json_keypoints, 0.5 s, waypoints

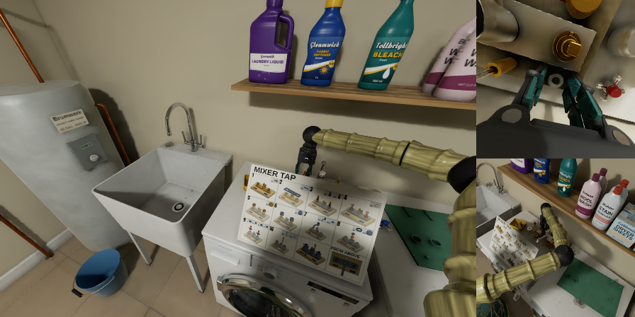R 805 -433 901, -1 0 -100, 45 89 -1, 40. Base. Camera 139 -11 1476, 83 -9 -56, -11 -99 0
{"arm": {"points": [805.3, -432.3, 1021.0, 790.9, -459.6, 901.3, 818.1, -406.3, 900.8]}, "base": [0.0, 0.0, 0.000]}

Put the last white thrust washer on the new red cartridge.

{"arm": {"points": [804.6, -432.9, 1017.7, 795.6, -449.6, 897.8, 812.4, -416.7, 897.6]}}
